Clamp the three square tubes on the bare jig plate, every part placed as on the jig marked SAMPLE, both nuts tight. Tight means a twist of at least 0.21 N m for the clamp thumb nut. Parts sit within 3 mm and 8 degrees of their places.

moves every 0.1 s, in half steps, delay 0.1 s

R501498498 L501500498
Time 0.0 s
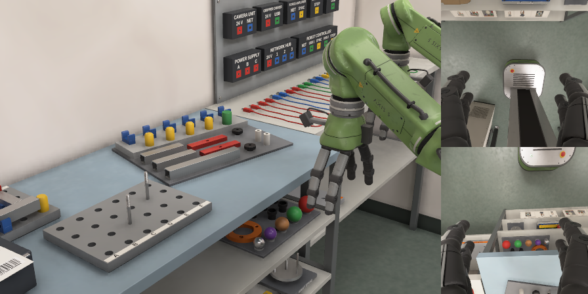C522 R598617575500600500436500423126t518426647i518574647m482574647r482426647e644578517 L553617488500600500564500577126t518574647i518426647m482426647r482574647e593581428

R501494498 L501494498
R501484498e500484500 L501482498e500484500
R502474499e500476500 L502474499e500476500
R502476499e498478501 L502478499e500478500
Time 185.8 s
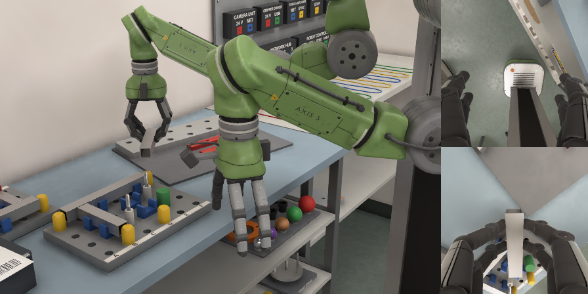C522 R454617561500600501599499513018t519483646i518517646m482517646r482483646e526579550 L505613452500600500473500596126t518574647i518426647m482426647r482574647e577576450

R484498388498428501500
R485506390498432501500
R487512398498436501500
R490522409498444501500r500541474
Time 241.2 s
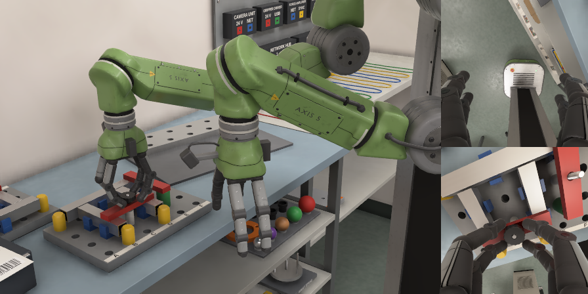C522 R450629509501600500571499570023t519481647i518520647m482520647r482481647e521578534 L505613452500600500473500596126t518574647i518426647m482426647r482574647e578576450

R502498501500388500500
R502500501500390500500
R502498499498390501500
R500498500498388501500
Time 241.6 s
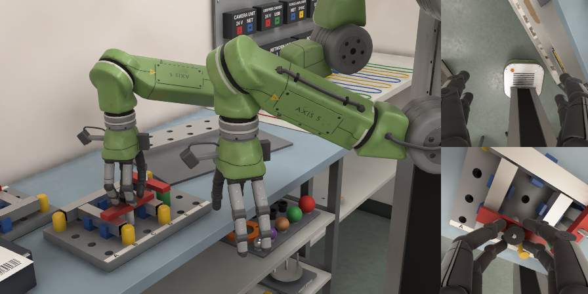C522 R450629509501600501496500600023t519481647i518520647m482520647r482481647e522575534 L505613452500600500473500596126t518574647i518426647m482426647r482574647e578576450

R502498501501388502500
R502498501500414500500
R502498501500458500500
hold
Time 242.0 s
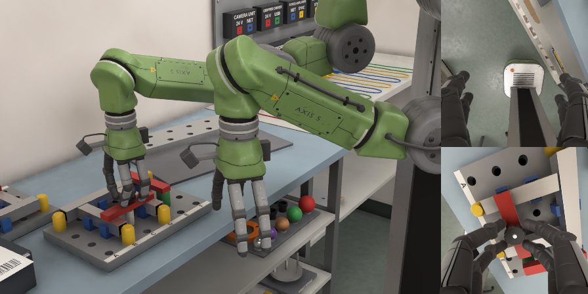C522 R450629509500600501440499580023t519481647i518520647m482520647r482481647e522572534 L505613452500600500473500596126t518574647i518426647m482426647r482574647e578576450

hold
R502498499500500500500
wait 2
Rt500506500i500495500m500494500r500505500
hold
Rt500506500i500495500m500494500r500505500
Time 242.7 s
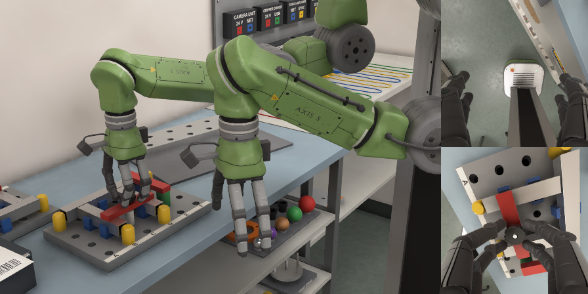C522 R450629509500600501440499580018t519483647i518518647m482517647r482483647e523572534 L505613452500600500473500596126t518574647i518426647m482426647r482574647e578576450

Rt500504498i500494498m500494498r500506498
R502500499500524500500t500509496i500486495m500487495r500513495
R502500499500568500500t500507497i500490496m500491496r500509496
R502498501500600500500i500491497m500492497
